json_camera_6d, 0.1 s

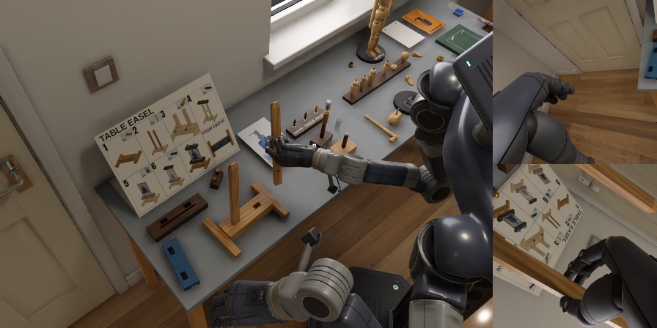R 88 -67 1303, -41 -62 67, -91 33 -25, 18, tips 15 29 124, 25 62 125, 7 63 125, -10 42 56, -22 42 51. L 6 273 845, 0 60 80, 98 17 -13, 96, tips 15 12 123, 21 -106 124, 4 -106 125, -13 -107 122, -28 -104 102. Base. Camera 1268, 0 -60 -80
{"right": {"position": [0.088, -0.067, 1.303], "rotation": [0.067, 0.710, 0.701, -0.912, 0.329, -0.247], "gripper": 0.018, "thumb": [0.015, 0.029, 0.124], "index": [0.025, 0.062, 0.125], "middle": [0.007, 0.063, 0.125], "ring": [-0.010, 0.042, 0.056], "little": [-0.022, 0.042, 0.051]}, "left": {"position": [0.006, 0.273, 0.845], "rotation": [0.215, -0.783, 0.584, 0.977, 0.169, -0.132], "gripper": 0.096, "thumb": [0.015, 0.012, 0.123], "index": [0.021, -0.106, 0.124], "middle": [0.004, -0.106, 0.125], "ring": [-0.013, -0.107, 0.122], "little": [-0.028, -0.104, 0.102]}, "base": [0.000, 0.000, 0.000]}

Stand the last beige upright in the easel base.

{"right": {"position": [0.068, -0.037, 1.280], "rotation": [0.042, 0.673, 0.738, -0.840, 0.424, -0.338], "gripper": 0.003, "thumb": [0.019, 0.057, 0.113], "index": [0.022, 0.046, 0.120], "middle": [0.006, 0.049, 0.119], "ring": [-0.010, 0.043, 0.056], "little": [-0.021, 0.042, 0.051]}, "left": {"position": [0.006, 0.273, 0.846], "rotation": [0.214, -0.782, 0.585, 0.977, 0.170, -0.131], "gripper": 0.096, "thumb": [0.015, 0.012, 0.123], "index": [0.021, -0.106, 0.124], "middle": [0.004, -0.106, 0.125], "ring": [-0.013, -0.107, 0.122], "little": [-0.028, -0.104, 0.102]}, "base": [0.000, 0.000, 0.000]}
